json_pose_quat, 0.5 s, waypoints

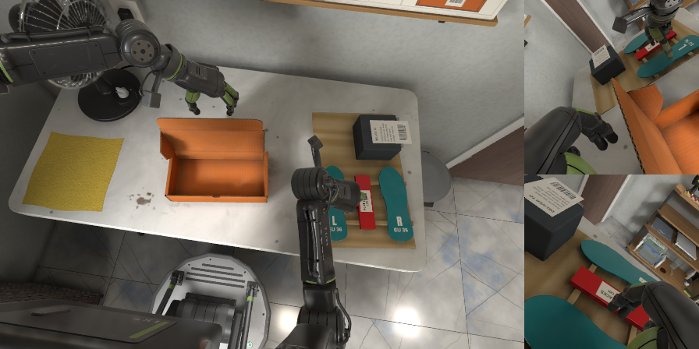R 412 -364 74, 8 2 -100, 13 -99 -1, 82, tips 15 -2 124, 24 95 125, 6 96 125, -10 41 66, -22 39 59. L 538 -23 228, 0 1 -100, -23 97 1, 62, tips 15 -8 124, 24 -86 125, 6 -86 126, -10 -40 66, -21 -40 60. Base. Camera 173 -187 809, 35 4 -94, 14 -99 1
{"right": {"position": [0.412, -0.364, 0.074], "rotation": [0.006, -0.997, -0.065, -0.041], "gripper": 0.082, "thumb": [0.015, -0.002, 0.124], "index": [0.024, 0.095, 0.125], "middle": [0.006, 0.096, 0.125], "ring": [-0.010, 0.041, 0.066], "little": [-0.022, 0.039, 0.059]}, "left": {"position": [0.538, -0.023, 0.228], "rotation": [0.002, 0.117, -0.993, -0.007], "gripper": 0.062, "thumb": [0.015, -0.008, 0.124], "index": [0.024, -0.086, 0.125], "middle": [0.006, -0.086, 0.126], "ring": [-0.010, -0.040, 0.066], "little": [-0.021, -0.040, 0.060]}, "base": [0.000, 0.000, 0.000]}

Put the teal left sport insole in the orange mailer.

{"right": {"position": [0.413, -0.369, 0.024], "rotation": [0.006, -0.997, -0.065, -0.040], "middle": [0.006, 0.097, 0.125], "ring": [-0.010, 0.040, 0.065]}, "left": {"position": [0.539, -0.023, 0.228], "rotation": [0.001, 0.118, -0.993, -0.007], "middle": [0.006, -0.087, 0.126], "little": [-0.021, -0.040, 0.059]}}
